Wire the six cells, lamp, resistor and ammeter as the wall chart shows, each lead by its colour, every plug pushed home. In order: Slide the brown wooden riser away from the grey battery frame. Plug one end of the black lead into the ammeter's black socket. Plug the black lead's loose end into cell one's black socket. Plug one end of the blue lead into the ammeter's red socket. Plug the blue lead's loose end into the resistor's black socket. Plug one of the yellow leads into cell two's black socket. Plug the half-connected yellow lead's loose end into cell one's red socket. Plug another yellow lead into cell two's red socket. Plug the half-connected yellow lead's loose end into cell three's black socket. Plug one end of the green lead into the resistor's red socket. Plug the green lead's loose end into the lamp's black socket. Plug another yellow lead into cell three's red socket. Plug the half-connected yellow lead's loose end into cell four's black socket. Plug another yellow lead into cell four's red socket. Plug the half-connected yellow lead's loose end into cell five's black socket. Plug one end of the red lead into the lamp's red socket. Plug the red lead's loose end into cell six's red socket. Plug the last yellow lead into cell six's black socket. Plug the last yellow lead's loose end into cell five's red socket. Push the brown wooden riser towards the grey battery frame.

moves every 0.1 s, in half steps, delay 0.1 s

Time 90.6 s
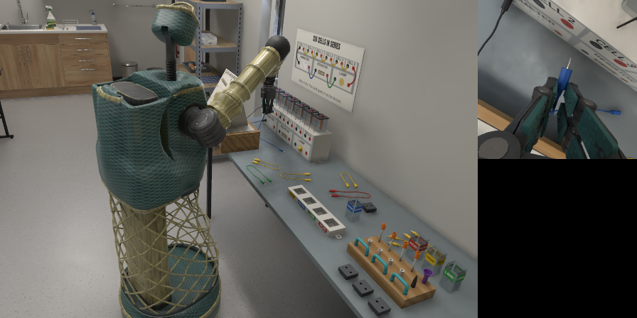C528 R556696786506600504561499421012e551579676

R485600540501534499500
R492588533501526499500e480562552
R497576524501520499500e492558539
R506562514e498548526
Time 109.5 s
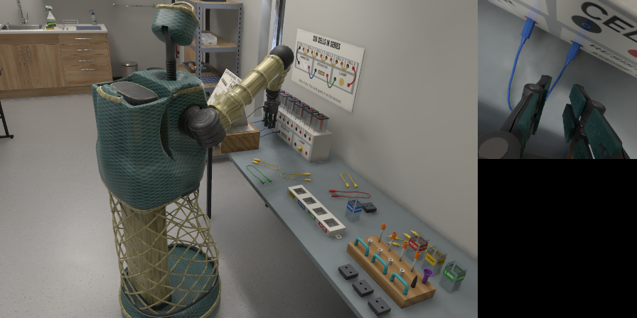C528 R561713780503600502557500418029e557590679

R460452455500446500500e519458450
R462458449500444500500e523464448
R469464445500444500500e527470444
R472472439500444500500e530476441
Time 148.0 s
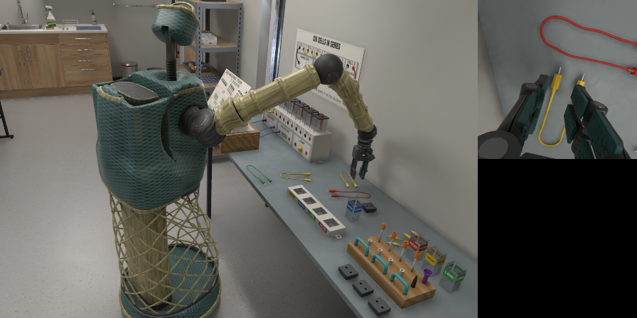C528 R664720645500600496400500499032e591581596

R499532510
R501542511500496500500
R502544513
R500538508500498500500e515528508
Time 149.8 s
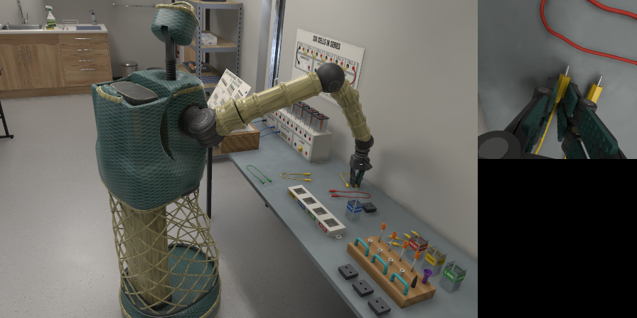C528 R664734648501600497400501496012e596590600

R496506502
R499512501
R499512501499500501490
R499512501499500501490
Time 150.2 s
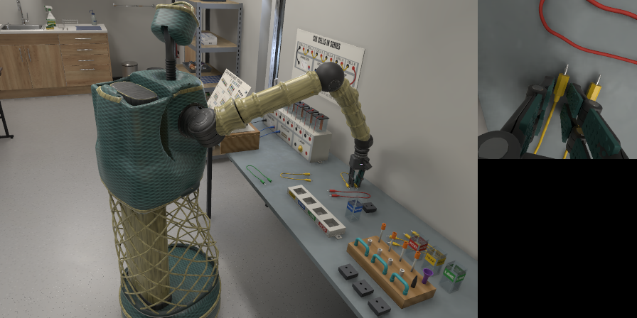C528 R664734648501600497400501496021e596590601

R497512500499500501491
R497512500499500501493
R497512500499498501494
R497512500499498501494
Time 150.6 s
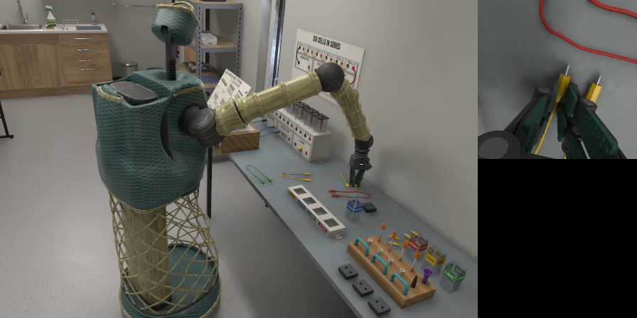C528 R664734648501600497400501496012e596590601

hold
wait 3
R497482500e494488495
R496450502e485468487
R497420503e478454483
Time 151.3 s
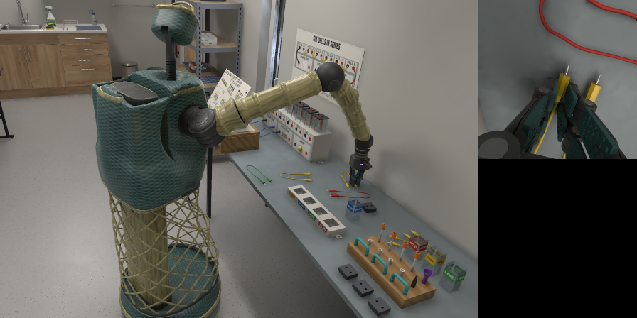C528 R664733648500600497400500496012e595589601

R496406502e472448480
R497396503e469444477
R500388503500498500500e466442475
R499384504500492500500e463444472
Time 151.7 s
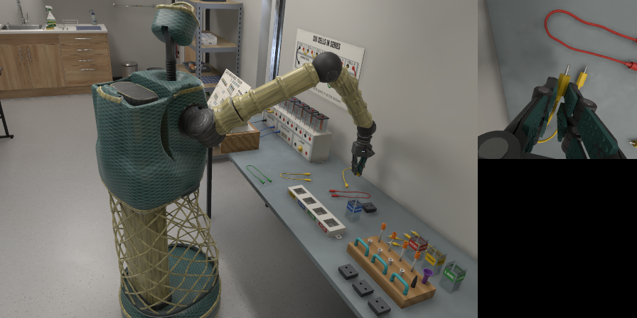C528 R663713648500600497400500496012e589577596

R495382506499486501500e465450471
R493384507499480501500e467454470
R492390509500474500500e469460469
R492400512500466500500e472468469
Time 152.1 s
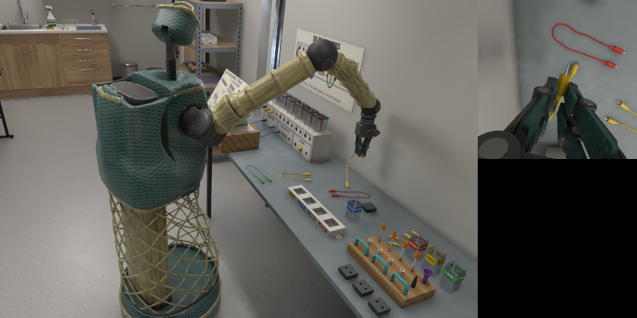C528 R662687649501600497401500485012e581566589

R489406515500458500500e477476471
R484416521500452500500e482480473
R477428525500450500500e485486475
R469440534500448500500e488490481
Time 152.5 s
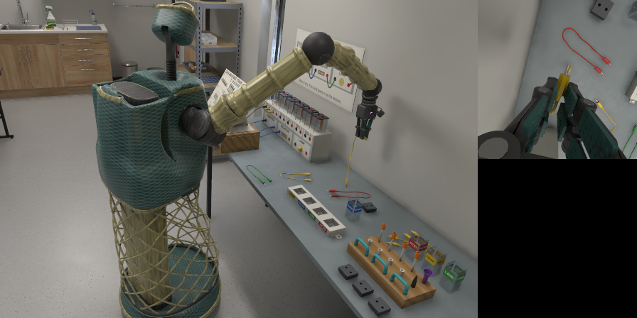C528 R660666652502600497410500456012e576559582

R464450540500446500500e491492486
R458462549500446500500e495494493
R453472555500446500500e497498497
R449482556500446500500e500500503
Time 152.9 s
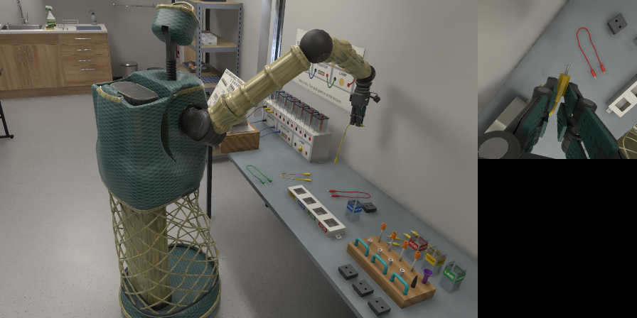C528 R652655661503600498436500423012e573557579

R446488559501448501500e502500507
R445494561501450501500e503502511
R445498563500452500500e505504515
R442500564500450500500
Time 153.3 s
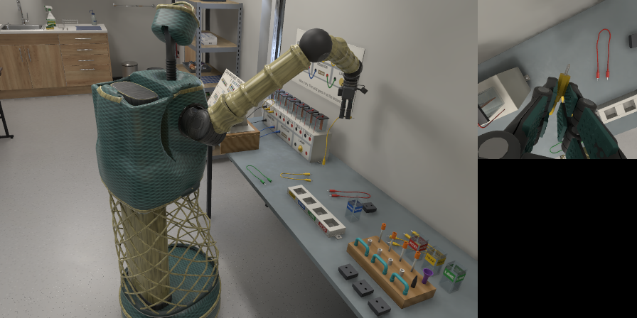C528 R640652674504600499471500404012e573557581

R442500564501450501500
R442498564501452501500e508506521
R442498564501452501500e510508522
R445498563501450501500e507508525
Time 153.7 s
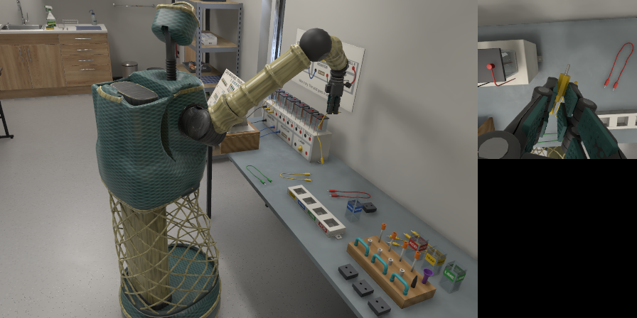C528 R628652688504600500509500400012e574558586

R445498563501450499500e507508528
R443500562501450499500
R443498562501452501500
R443498562501452501500
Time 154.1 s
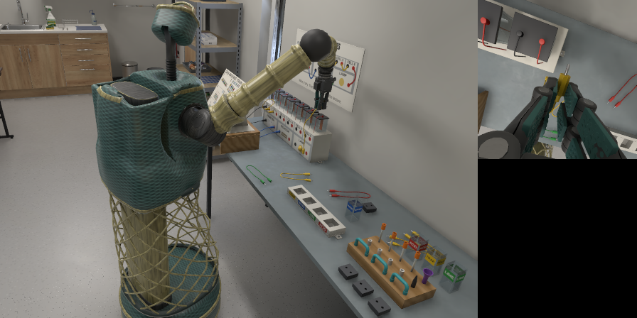C528 R615652702504600501546500411012e575559592

R445500563500450500500e509512538
R445500563500450500500e510516539
R445500563501450501500e508514542
R442498564501452501500e505512542
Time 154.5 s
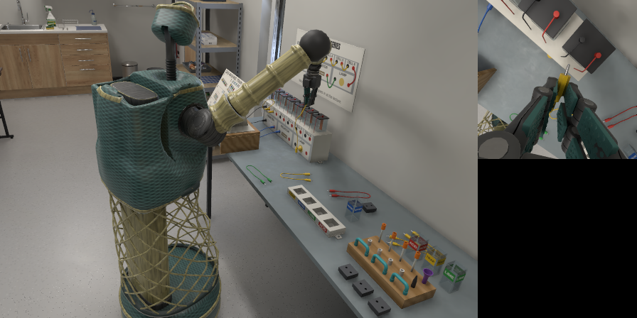C528 R603652716503600502576499435012e577561602

R443498562503452500500e504512547
R443500562500450500500e502514548
R443498562500450500500e502516551
R445500563500450500500e501516552
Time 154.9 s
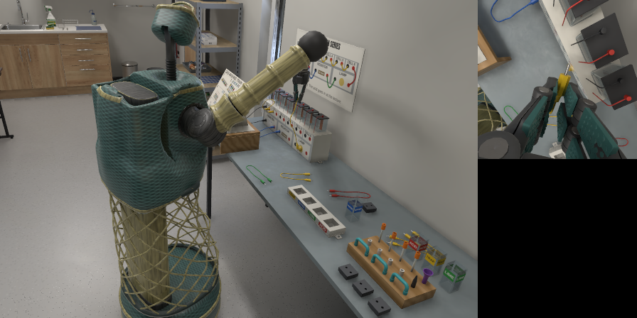C528 R590652730501600503595500469012e577564612

R445500563503452500500e498516552
R446500559503454500500e497516551
R452498553500458500500e497516548
R461498543500466500500
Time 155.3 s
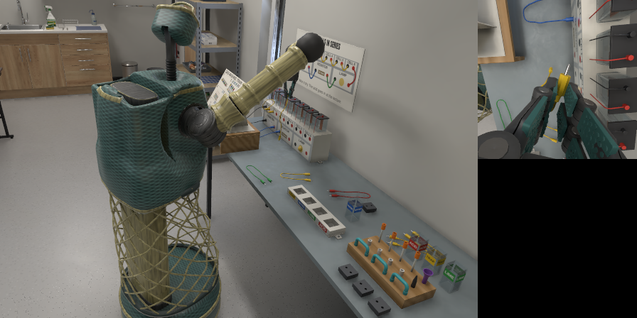C528 R578652744500600503600500506012e577567624

R473500530501476501500
R485500513
hold
R500500500500500500500
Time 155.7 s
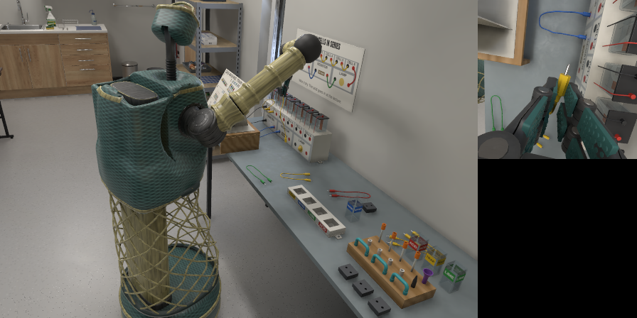C528 R572652751499600503597500524012e576569631

hold
hold
hold
R499520504
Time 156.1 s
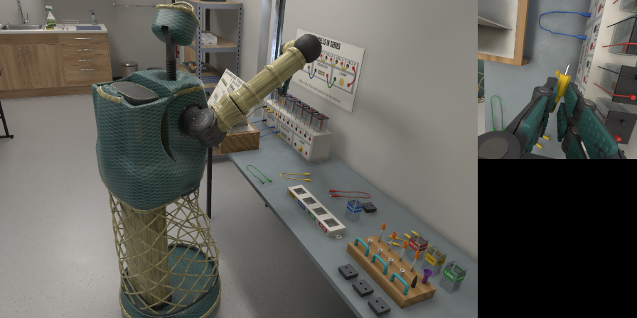C528 R572652751499600503597500525012e576569631

R498542509
R495556514500502500500e508522521
R494558519500506500500e505522527
R491550524501514499500e497516533
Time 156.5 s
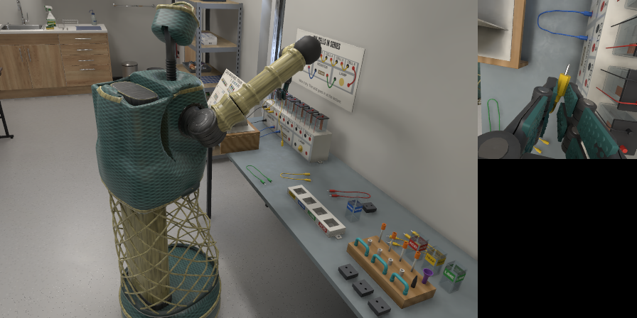C528 R571660753499600503597501524012e577572634

R486542530501524499500
R481530542500534500500
R477522549500544500500
R477522552500550500500
